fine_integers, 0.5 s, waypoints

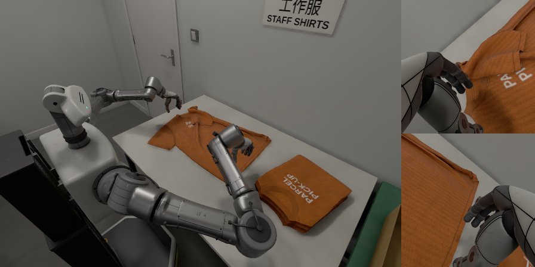R 599 -297 108, 0 0 -100, 100 2 0, 62, tips 12 12 134, 24 90 135, 6 90 135, -12 90 131. L 651 276 106, 1 0 -100, -99 11 -1, 62, tips 12 -12 134, 25 -90 136, 7 -90 136, -12 -90 132. Base. Camera 4 -648 792, 54 56 -63, 71 -70 -2
59857,-29709,10808,-22014,-22405,-86,6175,1221,1183,13418,2446,8957,13543,618,8998,13534,-1164,9035,13145,65067,27603,10648,-20933,23316,-117,6176,1226,-1186,13370,2501,-8975,13558,665,-8988,13571,-1150,-9005,13150,0,0,0

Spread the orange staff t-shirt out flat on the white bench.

60801,-28972,2727,-21930,-22586,-80,6173,1206,1187,13417,2433,9015,13525,669,9006,13500,-1161,9048,13146,63331,26830,2638,-20402,23769,-85,6176,1193,-1212,13368,2463,-9054,13535,703,-8958,13536,-1147,-9008,13147,3,-3,0
